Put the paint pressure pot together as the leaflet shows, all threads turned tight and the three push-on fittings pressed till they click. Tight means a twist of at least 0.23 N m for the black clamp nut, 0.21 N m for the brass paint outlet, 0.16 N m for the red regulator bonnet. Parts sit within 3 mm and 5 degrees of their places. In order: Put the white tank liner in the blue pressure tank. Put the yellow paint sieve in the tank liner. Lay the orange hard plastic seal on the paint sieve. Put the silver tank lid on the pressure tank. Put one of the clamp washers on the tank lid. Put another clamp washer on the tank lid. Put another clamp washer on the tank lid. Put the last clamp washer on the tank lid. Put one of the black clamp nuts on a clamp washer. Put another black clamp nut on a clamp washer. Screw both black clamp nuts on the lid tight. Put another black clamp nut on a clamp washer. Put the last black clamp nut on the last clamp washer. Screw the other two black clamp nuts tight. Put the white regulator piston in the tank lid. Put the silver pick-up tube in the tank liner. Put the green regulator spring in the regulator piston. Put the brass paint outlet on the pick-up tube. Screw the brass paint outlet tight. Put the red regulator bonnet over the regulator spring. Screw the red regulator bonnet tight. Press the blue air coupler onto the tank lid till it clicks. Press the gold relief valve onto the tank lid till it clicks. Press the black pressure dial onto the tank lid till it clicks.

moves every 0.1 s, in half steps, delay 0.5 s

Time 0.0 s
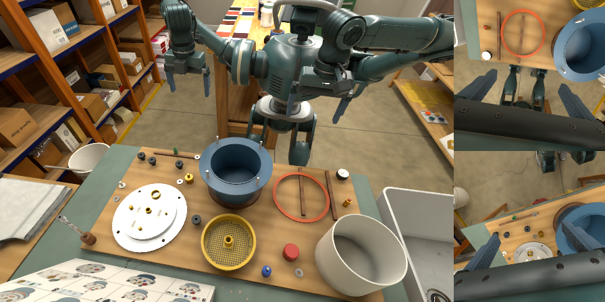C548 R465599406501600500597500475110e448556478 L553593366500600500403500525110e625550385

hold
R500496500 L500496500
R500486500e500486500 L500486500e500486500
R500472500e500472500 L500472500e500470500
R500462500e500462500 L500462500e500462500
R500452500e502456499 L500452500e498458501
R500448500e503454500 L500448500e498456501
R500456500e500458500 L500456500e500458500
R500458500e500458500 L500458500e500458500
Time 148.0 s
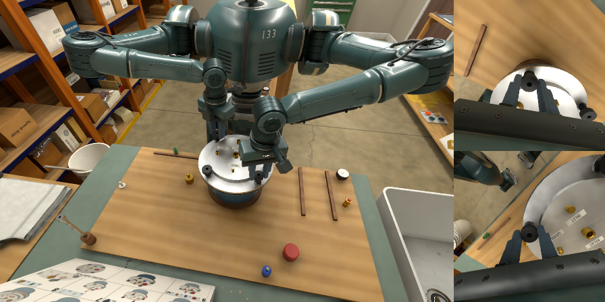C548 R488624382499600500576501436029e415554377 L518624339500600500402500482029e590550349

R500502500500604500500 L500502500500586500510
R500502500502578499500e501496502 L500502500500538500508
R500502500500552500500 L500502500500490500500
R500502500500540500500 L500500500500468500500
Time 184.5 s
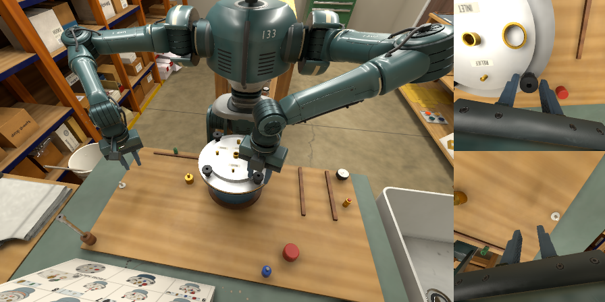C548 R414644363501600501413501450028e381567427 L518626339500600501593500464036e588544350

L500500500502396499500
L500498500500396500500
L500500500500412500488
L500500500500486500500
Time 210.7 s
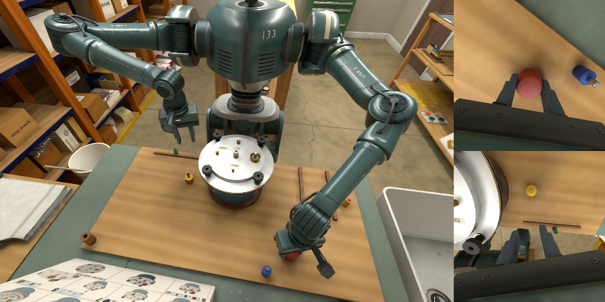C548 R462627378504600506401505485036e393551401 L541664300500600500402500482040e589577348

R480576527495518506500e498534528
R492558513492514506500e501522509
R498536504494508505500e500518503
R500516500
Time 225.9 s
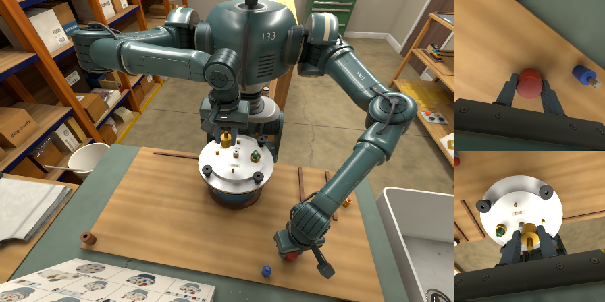C548 R496605354500599510401499514029e425550372 L541664300500600500402500482040e590577348

hold
R499502498
R499506498
R500508497
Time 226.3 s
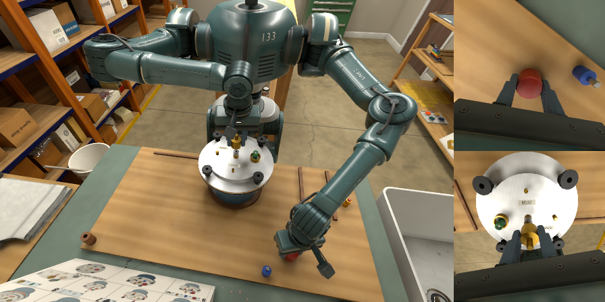C548 R503613361499599512400499499029e430554370 L541664300500600500402501482040e590577348

R500510497
R502510499
R500508500499500498500
R500508500
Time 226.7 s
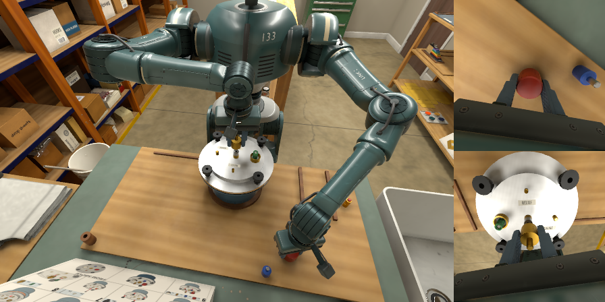C548 R503613361499599512400499499029e430554370 L541664300500600500402501482040e590577348

R500510500
R500510500
R500510500
R500510500
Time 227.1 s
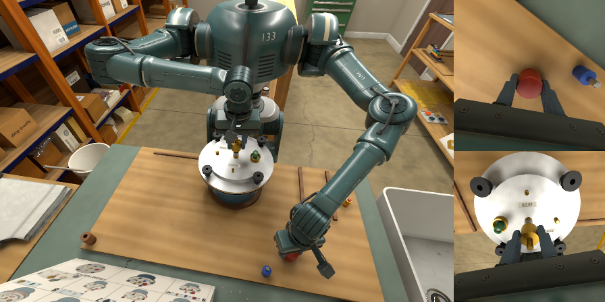C548 R503616360499599512400499499029e430555369 L541664300500600500402501482040e590577348

R500510500
R500510500
R500510500
R500510500
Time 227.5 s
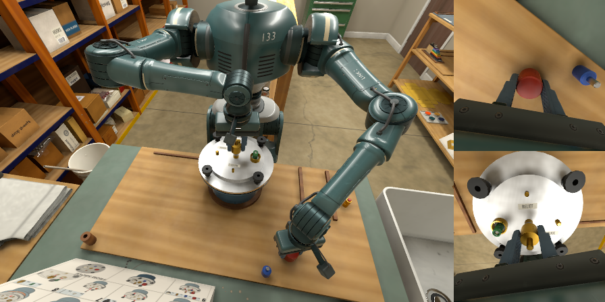C548 R503618360499599511400499499029e430556369 L541664300500600500402501482040e590577348

R500508500
R500508500
R500510500
R500508500
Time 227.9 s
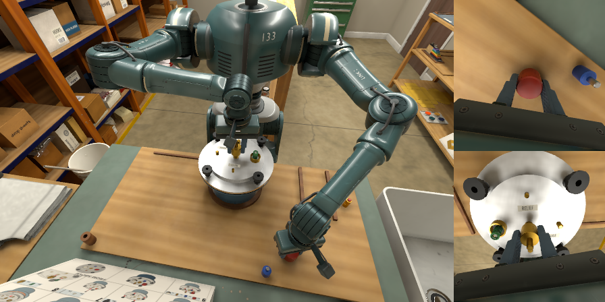C548 R503621360499599511400499499029e430557369 L541664300500600500402501482040e590577348

hold
hold
R499504498500500500510
R499504498500500500508
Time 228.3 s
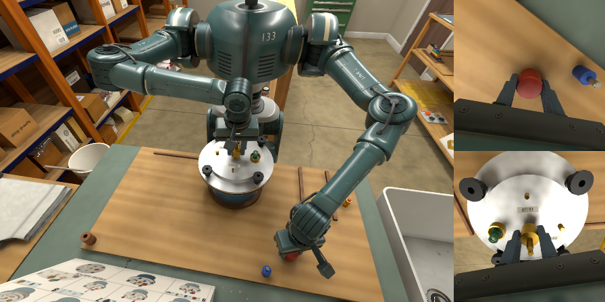C548 R503622360499599511400499499029e430559369 L541664300500600500402501482040e590577348

hold
R500500500
hold
R501498502493500500500
R500496500488500501500
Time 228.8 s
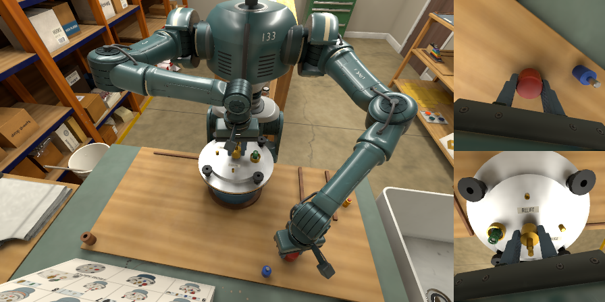C548 R503623360500599511400500499031e430559369 L541664300500600500402500482040e590577348

R500496500486500501500
R500498500486510501488
R500500500491544501500
R500500500498576501500
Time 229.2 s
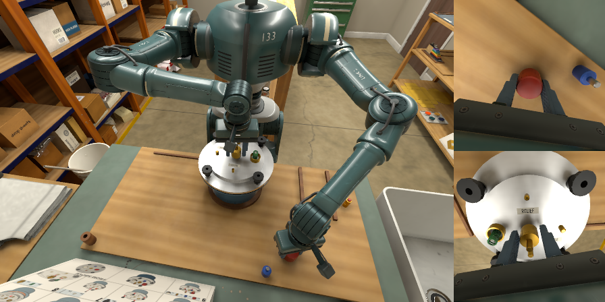C548 R503624360500599511400500499037e430559369 L541664300500600500402501482040e590577348

R500500500500590500500
R500500500500594500500
R500500500500592500495e501486502
R500500500500574500510
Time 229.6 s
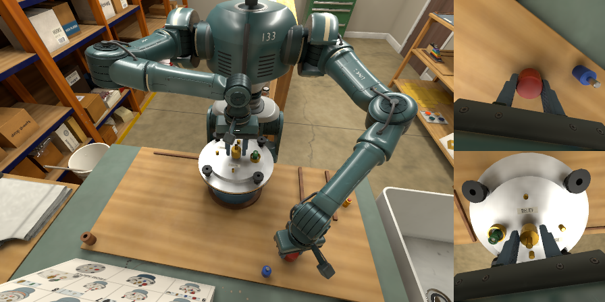C548 R503623360499600501400499502037e430557369 L541664300500600500402501482040e590577348

R500500500500500500508
R500500500500434500500
R500500500500428500500
R500500500500450500500
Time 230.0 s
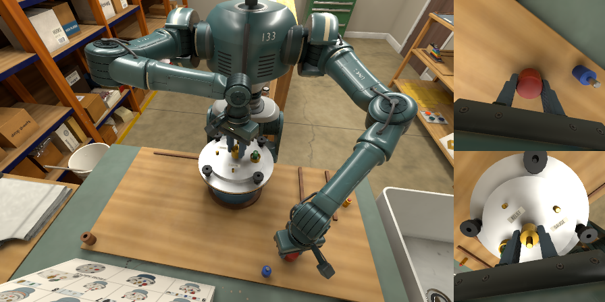C548 R503623360499600500427499568029e430556369 L541664300500600500402501482040e590577348

R499500498500462500500
R499500498500464500500
R500500500500464500500
R500500500500456500500
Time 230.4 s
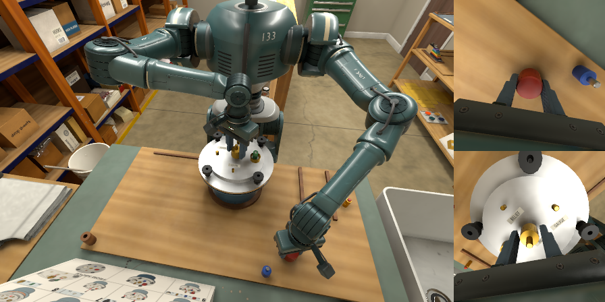C548 R503623360499600500420499560037e430555369 L541664300500600500402501482040e590577348

R500500500500430500500
R500500500500404500500
R500500500500392500500
R500500500500390500500e500502500
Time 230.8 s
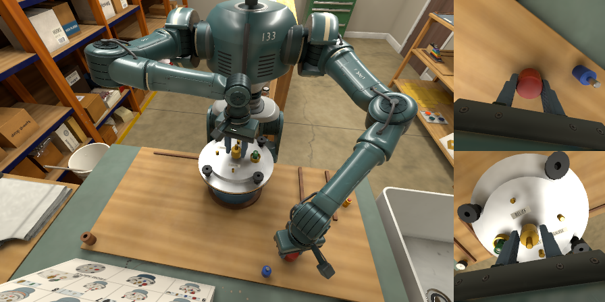C548 R503623360499600500406499534037e430556369 L541664300500600500402501482040e590577348

R500500500500392500500
R500500500500390500500
R500500500500390500500
R500500500500390500500
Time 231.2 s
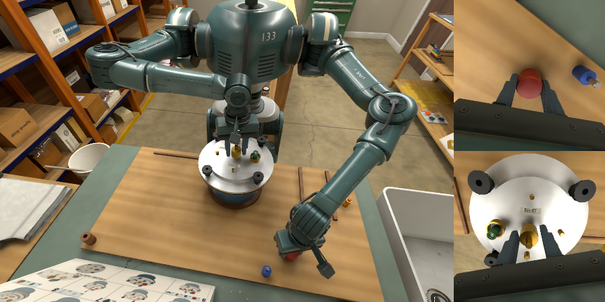C548 R503623360499600500403499475037e429558369 L541664300500600500402501482040e590577348

R500500500501392502500
R500500500501392502500
R500500500500390500500
R500500500502390499500e500502500
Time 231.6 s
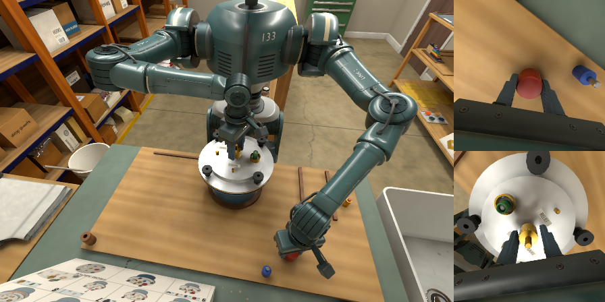C548 R503623360499600500453500412037e429559369 L541664300500600500402501482040e590577348

R501500502502390499500
R501500502500390500500
R500500500500390500500
R500500500500392500500
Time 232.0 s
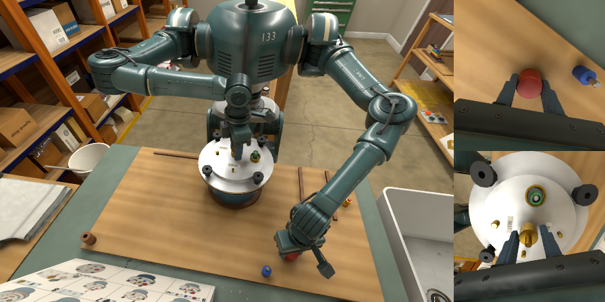C548 R503623360499600500534501406037e429561369 L541664300500600500402500482040e590577348

R499500498500392500500
R500500500500390500500
R500500500500392500500e500500500
R500500500500392500500
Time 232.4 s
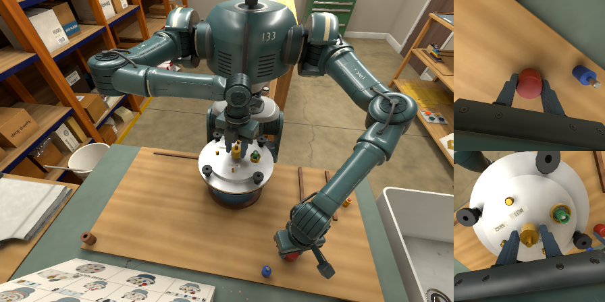C548 R503623360499600500593501463037e429562369 L541664300500600500402500482040e590577348

R500500500500390500500
R500500500500412500488
R500500500500492500500
R500500500500572500500
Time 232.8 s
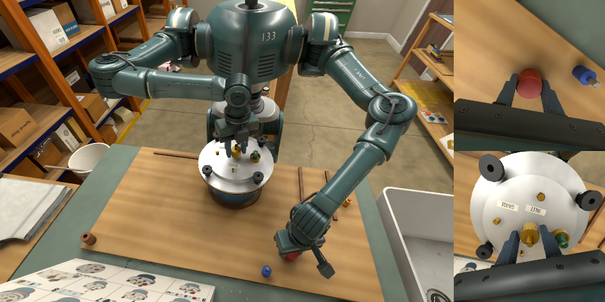C548 R503623360499600500590500544037e429563369 L541664300500600500402501482040e590577348

R499500498500606500500e503488500
R499500498500610500500
R499500498500610500495
R499500498500610500500
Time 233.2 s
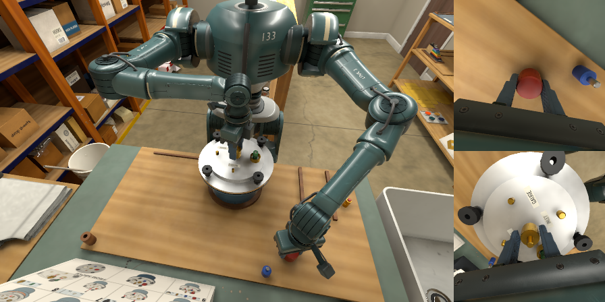C548 R503623361500600500544500590031e429564369 L541664300500600500402501482040e589577348

R498500497501610502500
R498500497501604502500
R498500497498578501500
R498500497498550501500
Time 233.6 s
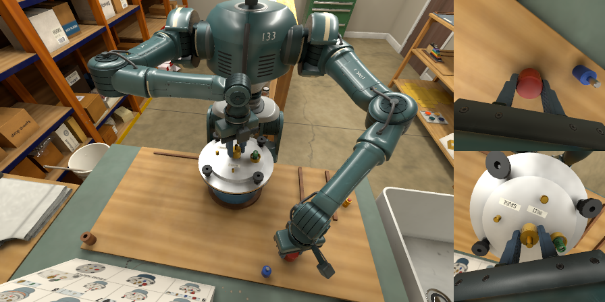C548 R503623361500600500590500544030e429563369 L541664300500600500402500482040e590577348

R498500497498538501500
R498500497498536501500
R498500497500536500500
R498500497500544500500
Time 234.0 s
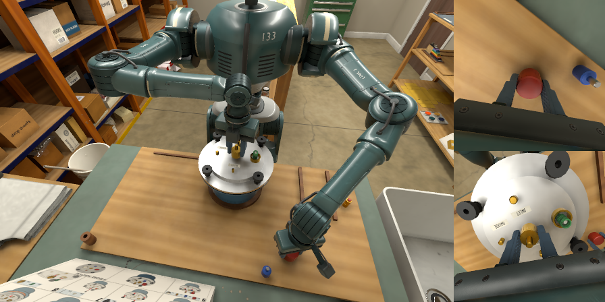C548 R504623361500600501591501458029e429562369 L541664300500600500402500482040e590577348

R498500497498572501500
R498500497500590503500e504488499
R498500497501572502500
R498500497500548500500
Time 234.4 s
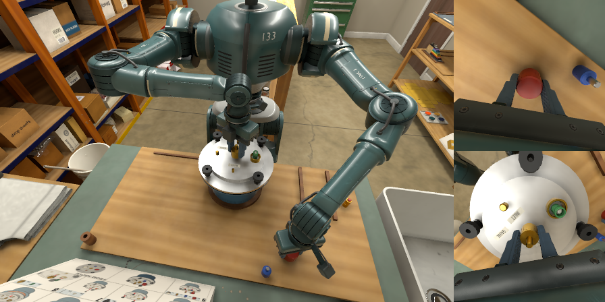C548 R504623361500600501575501433029e429562369 L541664300500600500402500482040e590577348

R499500498500540500500
R497500500498538501500
R497500500498536501500
R499500498500542500500
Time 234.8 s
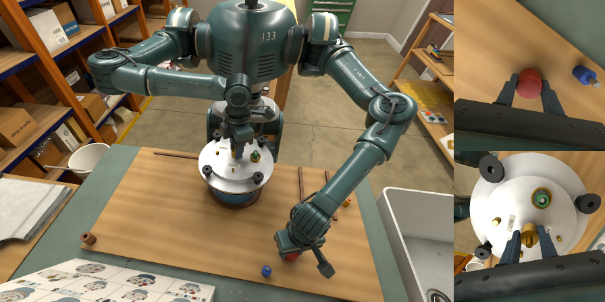C548 R504623361499600501530501405029e429561369 L541664300500600500402500482040e590577348

R499500498500570500500
R499500498500598500500
R497500500500608500500e501486502
R497500500500608500500
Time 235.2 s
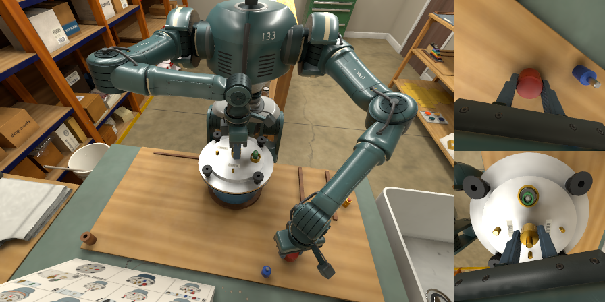C548 R504623361500600500500500400029e429560369 L541664300500600500402500482040e589577348

R497500500501610502500
R499500498501610502500
R499500498500610500500
R499500498498610501500
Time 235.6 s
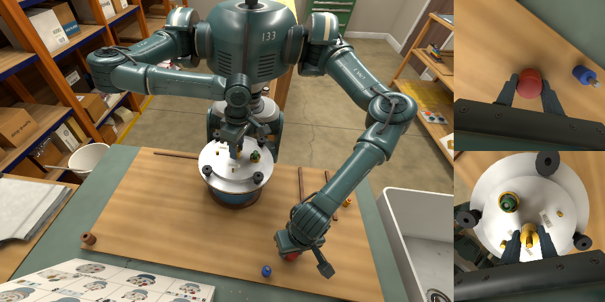C548 R504623361500600500444500417029e429560369 L541664300500600500402500482040e589577348

R499500498498608501500
R499500498500602500500e501488502
R499500498500576500500
R499500498500550500500
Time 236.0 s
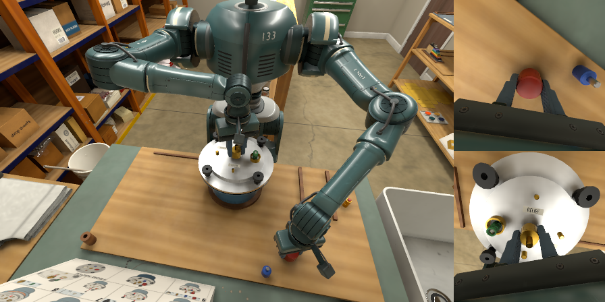C548 R503623360500600501401500486029e429558369 L541664300500600500402500482040e589577348

R500500500500538500500
R500500500500536500500
R500500500500536500500
R499500498500534500500
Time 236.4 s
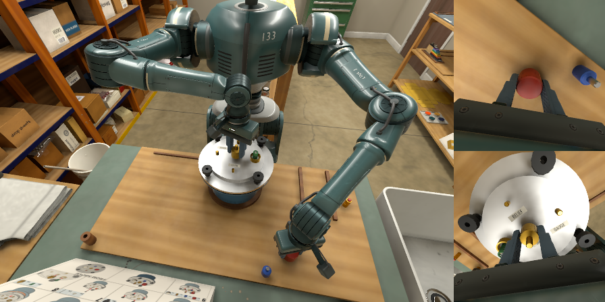C548 R503623360500600501419499559029e430556369 L541664300500600500402500482040e589577348

R499500498500520500500
hold
hold
R500500500500454500510
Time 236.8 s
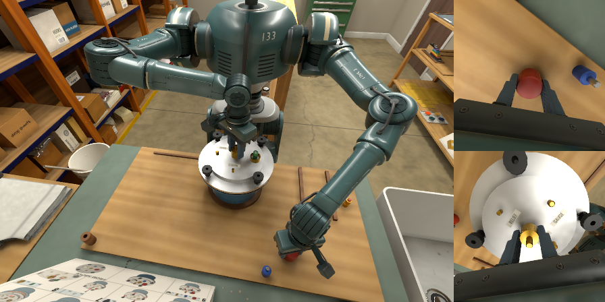C548 R503623361500600500440499580029e430555369 L541664300500600500402501482040e589577348

R499500498500406500507
R499500498500392500500
R500500500500390500500
R501500502500390500500e500500500
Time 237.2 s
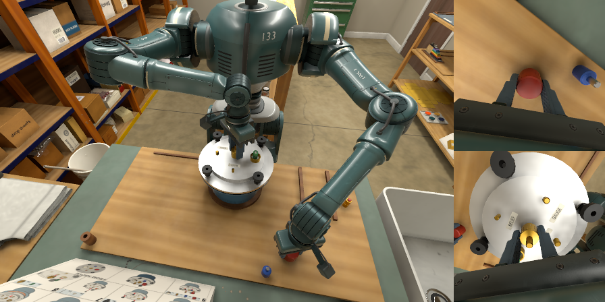C548 R503623361500600500451499587029e430555370 L541664300500600500402500482040e589577348

R501500502500390500500
R500500500500392500500
R500500500500390500500
R500500500500390500500
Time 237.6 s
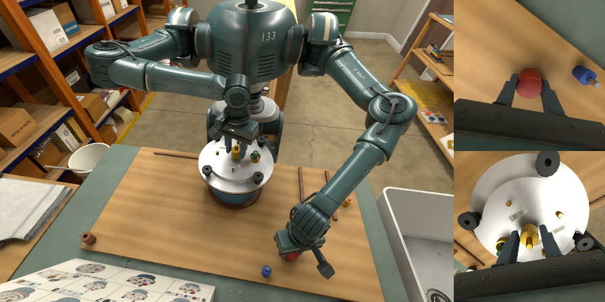C548 R503623360500600501412499548036e429557369 L541664300500600500402501482040e589577348

R500500500500390500500
R500500500500390500500
R500500500500392500500
R500500500500390500500
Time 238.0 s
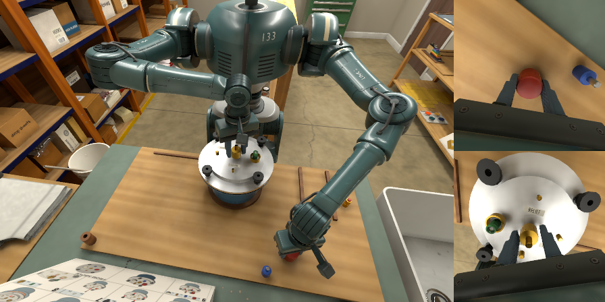C548 R503623360499600501405500468036e429558369 L541664300500600500402501482040e590577348

R500500500500390500500e500500500
R500500500500390500500
R500500500500390500500
R500502500503390500500
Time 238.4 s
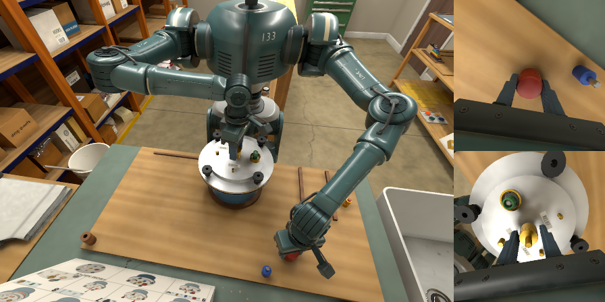C548 R503623360499600500470500405036e429560369 L541664300500600500402501482040e590577348

R500500500503392500500
R500500500500392500500
R500500500499388498500
R500500500500390500500
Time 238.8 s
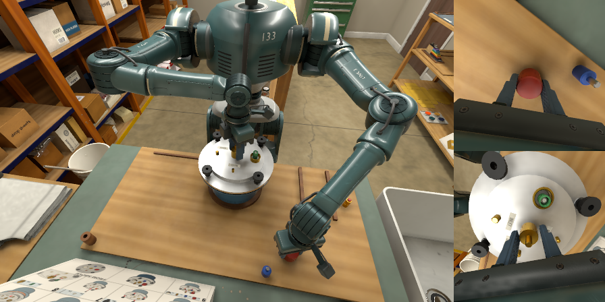C548 R503623360499600500551500414036e429561369 L541664300500600500402500482040e590577348

R500500500500390500500e500498500
R500500500500390500500
R500500500500392500500
R500500500500392500500
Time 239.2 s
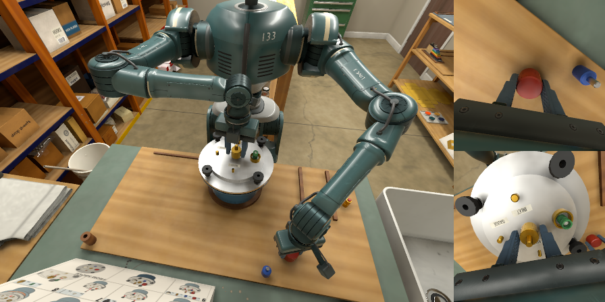C548 R503623360499600500598501480036e429563369 L541664300500600500402500482040e590577348

R500500500500404500488
R500500500500482500500
R500500500500564500500
R499500498500604500500
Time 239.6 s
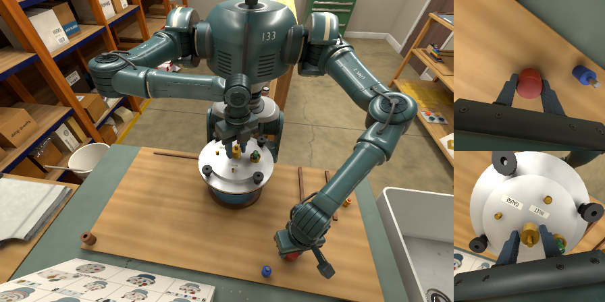C548 R503623360499600500580500559036e429563369 L541664300500600500402500482040e589577348

R499500498500610503500e504486499
R499500498500612503500
R499500498500610500500
R499500498500610500500
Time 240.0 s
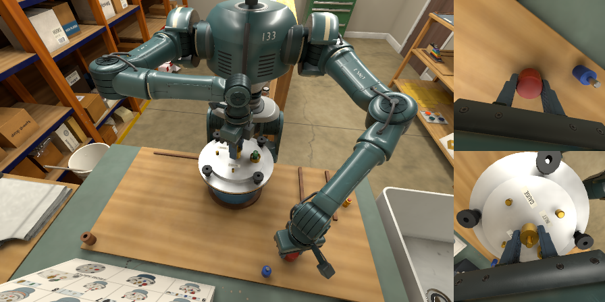C548 R504623361500600500548500588030e429564369 L541664300500600500402500482040e589577348

R499500498498610501500
R499500498498608501500
R499500498500610500500
R499500498500610500500
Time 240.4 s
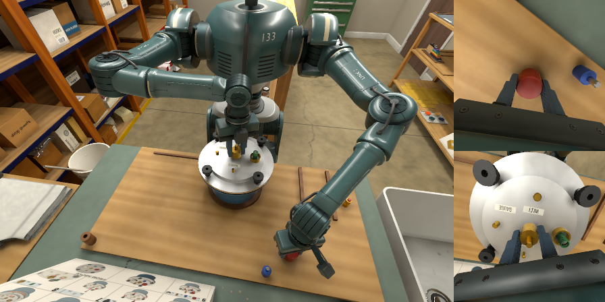C548 R503623361499600501599501516030e429563369 L541664300500600500402501482040e590578348

R499500498498610501500
R499500498498610501500e504490499
R499500498500610500500
R499500498500610500500
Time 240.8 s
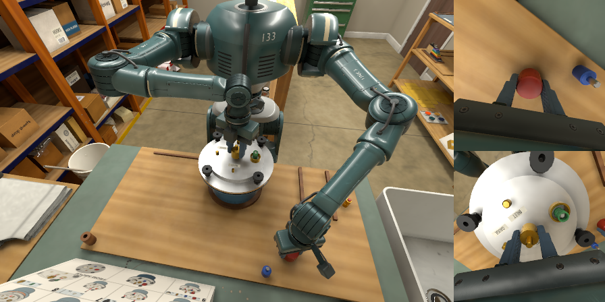C548 R503624361499600501578501438030e429562369 L541664300500600500402500482040e590577348

R499500498500610500500
R499500498500608500500e501484502
R499500498500610500500
R499500498500610500500
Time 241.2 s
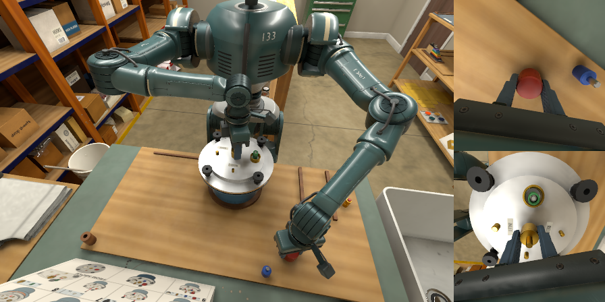C548 R503624361499600501507501400030e429561369 L541664300500600500402500482040e590577348

R499500498500608500500
R499500498500610500500
R499500498500612500500
R499500498500612500500
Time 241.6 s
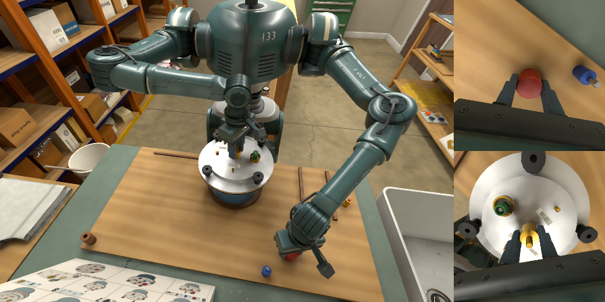C548 R503624361500600500430500428030e429559369 L541664300500600500402500482040e589577348

R499500498500608500500
R499500498500608500500
R499500498500594500510e506486501
R499500498500518500507
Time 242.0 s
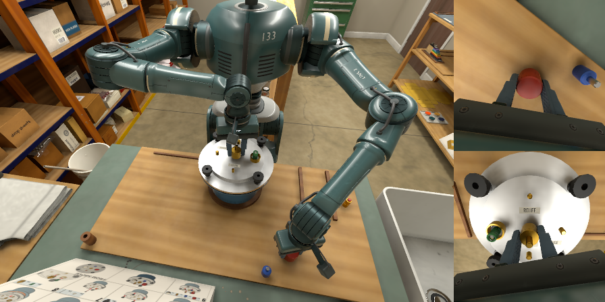C548 R503624361500600500400500504030e429558369 L541664300500600500402500482040e589577348

R500500500500436500500
R500500500500398500500
R500500500501390502500
R500500500501390502500
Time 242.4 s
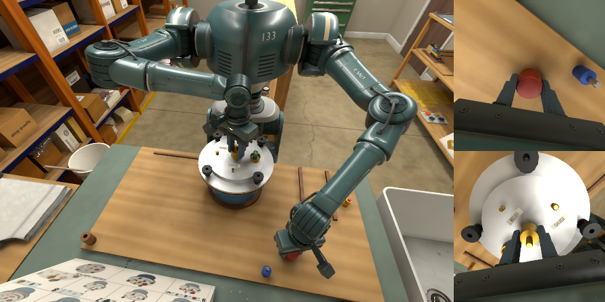C548 R503624361500600500434500575030e430557369 L541664300500600500402500482040e589577348

R501500502500392500500
R500500500500390500500
R498500501500390500500
R500500500502392499500
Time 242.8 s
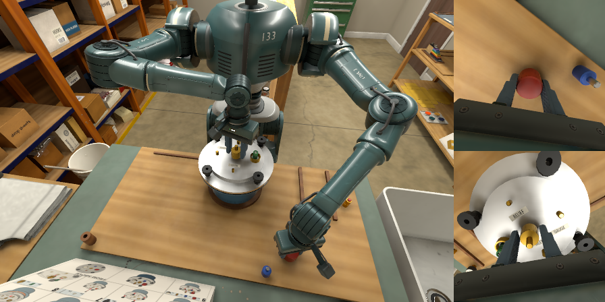C548 R503624360499600500408499538037e429557369 L541664300500600500402501482040e589577348

R500500500502392499500e500504500
R500500500500392500500
R500500500500390500500
R500500500500390500500
